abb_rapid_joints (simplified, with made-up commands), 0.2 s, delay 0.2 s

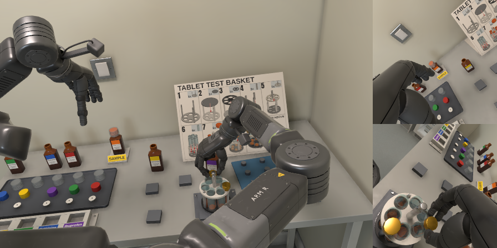R joints 92 51 -95 67 129 -77 -82, 520 -295 109, 0 0 -100, -4 100 0, 21, tips 14 28 124, 24 65 125, 6 64 124, -10 42 56, -22 42 51. L joints 112 11 -63 92 73 -113 74, 438 -12 406, 0 0 -100, -100 0 0, 96, tips 15 12 123, 21 -106 124, 4 -106 125, -13 -107 122, -28 -104 102. Torso joints 303. Base. Camera -198 -300 721, 85 8 -51, 2 -99 -11
T_ROB_R: MoveAbsJ [91.9,50.6,-95.4,67.3,128.7,-77.5,-81.6], v10, fine, tool0;
T_ROB_R: g_MoveTo 21.4;
T_ROB_R: Set_thumb [14.4,28.2,123.8];
T_ROB_R: Set_index [23.5,64.9,124.7];
T_ROB_R: Set_middle [5.6,64.2,124.3];
T_ROB_R: Set_ring [-9.9,42.2,56.0];
T_ROB_R: Set_little [-21.9,41.7,50.9];
T_ROB_L: MoveAbsJ [111.9,11.2,-63.1,92.3,72.8,-113.1,73.8], v10, fine, tool0;
T_ROB_L: g_MoveTo 96.0;
T_ROB_L: Set_thumb [15.1,12.0,123.1];
T_ROB_L: Set_index [21.1,-105.6,124.2];
T_ROB_L: Set_middle [4.0,-106.2,125.3];
T_ROB_L: Set_ring [-12.5,-106.9,121.5];
T_ROB_L: Set_little [-28.1,-104.4,102.2];
Set_torso [302.8];
Set_base [0.0,0.0,0.0];

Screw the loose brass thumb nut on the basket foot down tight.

T_ROB_R: MoveAbsJ [91.5,35.7,-95.8,46.7,125.9,-103.9,-118.0], v500, fine, tool0;
T_ROB_R: g_MoveTo 21.1;
T_ROB_R: Set_thumb [14.2,28.7,123.7];
T_ROB_R: Set_index [23.6,64.6,124.7];
T_ROB_R: Set_ring [-9.9,42.2,56.9];
T_ROB_R: Set_little [-21.3,41.4,51.1];
T_ROB_L: MoveAbsJ [112.0,11.1,-63.1,92.4,72.9,-113.2,74.1], v10, fine, tool0;
Set_torso [303.7];
Set_base [0.0,0.2,0.0];
